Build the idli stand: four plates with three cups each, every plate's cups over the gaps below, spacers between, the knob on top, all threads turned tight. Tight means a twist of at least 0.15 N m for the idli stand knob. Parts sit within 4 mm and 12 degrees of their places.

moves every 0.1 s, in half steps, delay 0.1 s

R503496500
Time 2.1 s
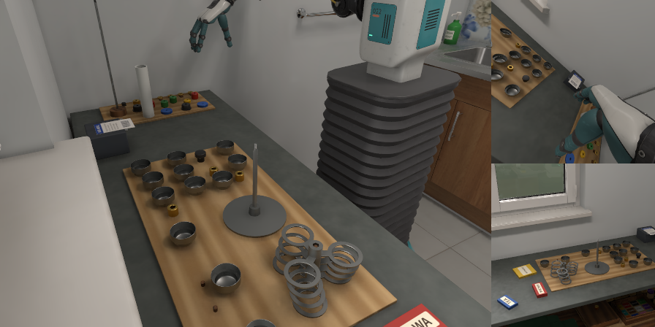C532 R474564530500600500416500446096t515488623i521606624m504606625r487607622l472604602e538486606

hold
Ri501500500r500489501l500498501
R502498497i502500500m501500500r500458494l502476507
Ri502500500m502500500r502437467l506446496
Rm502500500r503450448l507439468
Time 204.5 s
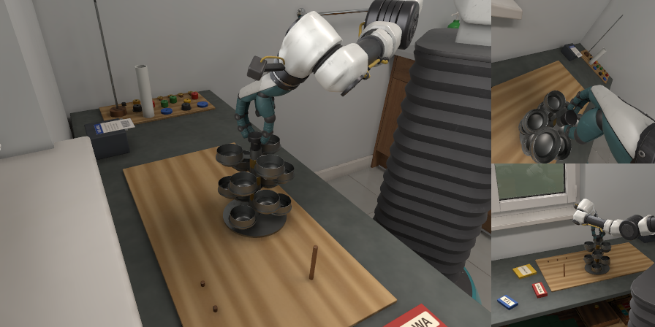C532 R504580402500600500431500572030t513523624i523568625m506569625r491543556l478542551e578534442

R503496502502432501500t501498500r499499502l500499503
R505496504500418500500i500501500m500501500r499498506
R503496502500408500500r499499505l501498506
R502496501500400500500t501500500l500499503
R502496501500398500500r500500502l500500503
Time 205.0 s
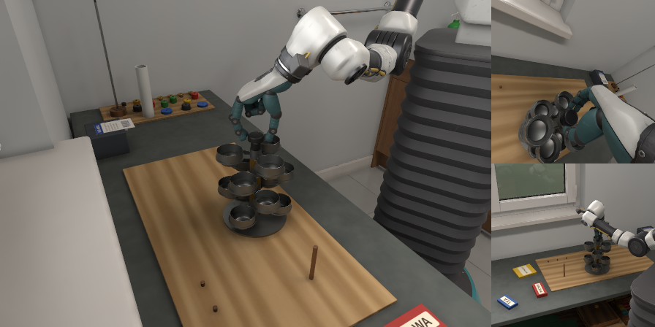C532 R504580402500600500401500517037t514521624i523572625m506573625r490541561l478540555e583552453

R503496500499396502500r500500502l500500502
R503496500499396502500r500500502
R503496500500398500500r500500502
R503494500500398500500l501500501
R503494500500396500500r500500501
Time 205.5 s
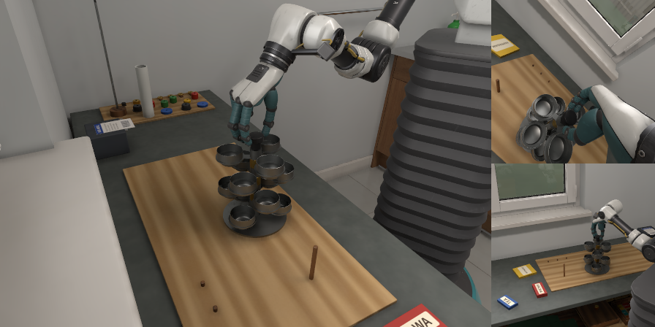C532 R504580402500600501428500430037t515521624i523573625m506573625r490541564l478540558e576559470

R502496501501396498500r500499501
R502496501500400497500l500499501
R503494500500406497500r500499501
R504494501498412499500
R504494501498432499500
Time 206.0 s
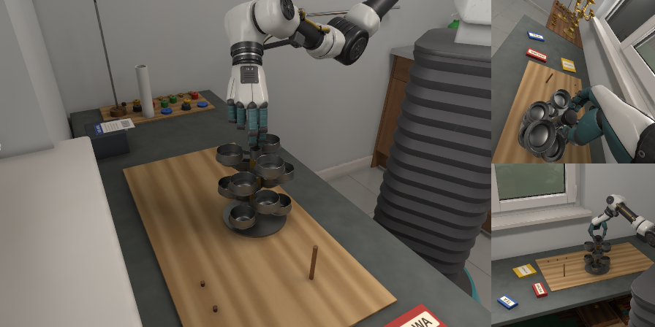C532 R504580402499600501512501401037t515521624i523573625m506573625r490540566l478539560e562546471

R504494501500454500500
R506494502500476500500
hold
hold
hold
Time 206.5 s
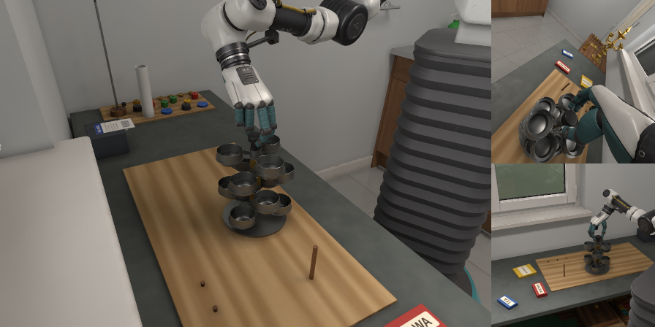C532 R504580402500600500547500412037t515521624i523573625m506573625r490540566l478539560e557534464

hold
R503496500t500501500i500499500m500499500
R503496500500504500500t500505500i500495500m500496500
R502496501500508500500
R503498502502516501500t500504500i500496500m500496500
R504496501499528502500t500504500i500499500m500499500
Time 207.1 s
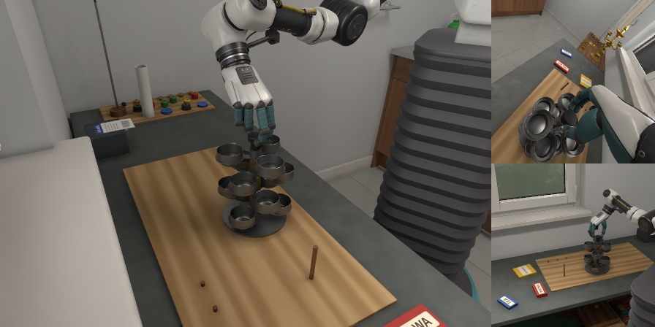C532 R504580402500600500545500410030t515524624i523569625m506570625r490540566l478539560e557535464

R504496501499552502500t501514496i499494498m500495498r500501498l501501498
R503496502500574500500t503519494i499491497m500493497r500500497
R504498501500588500500t503516496i499492498m500494498r500500497l501501497
R504496498500596500500t503517496i499489498m500492498r500500497
R504496498500602500500t503519494i498488497m500491497r500500497l500500498
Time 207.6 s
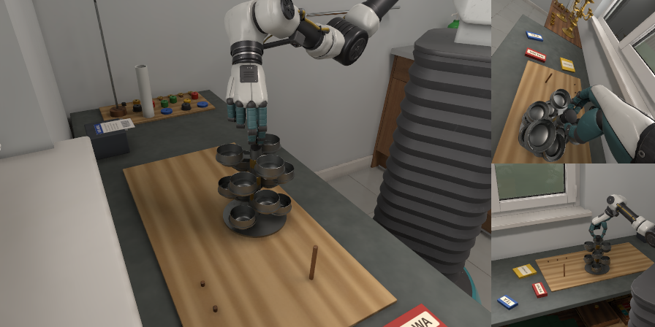C532 R504580403500600501494501400025t515527624i524568625m506567624r490540563l479540557e564550473

R504496498500604500500t503520494r500500497l500500498
R504496498499602502500t503517495i499491498m500494498r500500497l500500498
R504496498499602502500t503514496i499493498m500495498l500501498
R503496500500604500500t503512497i499494499m500496499r500501497l500501498
R501496498503606500500t503510498i499495499m500497500l500501498
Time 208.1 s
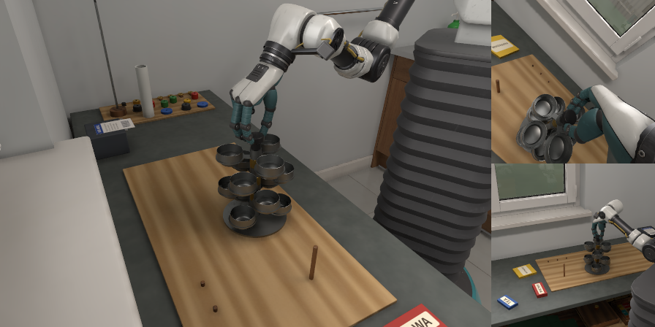C532 R504580403500600499416500445025t514527624i524567625m507566624r490540559l479540554e579559467

R502496497503604500500l500501498
R502496497502604501500t503509498m500498499r500501499
R501496498502598501500t503508498i499496499m500499499
R501496498502588501500t503507498i499497499r500502499
R501496498500578500500t504507499r500501500
